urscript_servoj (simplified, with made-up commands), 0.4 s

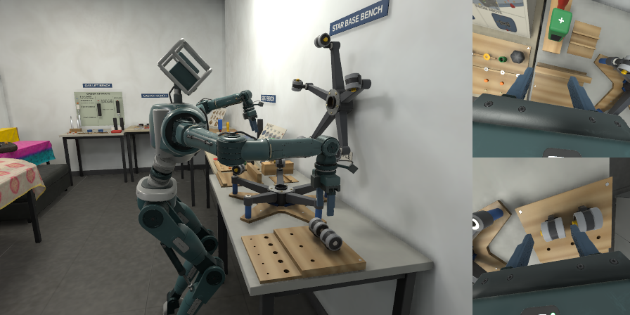R joints 81 69 -81 73 -93 87 7, 489 -514 126, 5 0 -100, -7 -100 0, 68. L joints 110 65 -92 106 -88 92 -139, 475 322 276, 28 0 -96, 0 -100 0, 64. Torso joints 343. Base. Camera 29 -1299 500, 19 95 -23, 98 -20 0
right: servoj([1.4163, 1.2077, -1.4059, 1.2711, -1.6313, 1.5216, 0.1269])
right: rq_move(98)
left: servoj([1.9262, 1.1394, -1.6028, 1.8488, -1.5329, 1.5970, -2.4327])
left: rq_move(107)
set_torso([0.343])
set_base([0.000, 0.000, 0.0000])

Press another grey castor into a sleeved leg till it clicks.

right: servoj([1.3774, 1.1994, -1.4157, 1.2582, -1.6391, 1.4686, 0.1337])
left: servoj([1.9253, 1.1392, -1.6032, 1.8486, -1.5332, 1.5970, -2.4327])
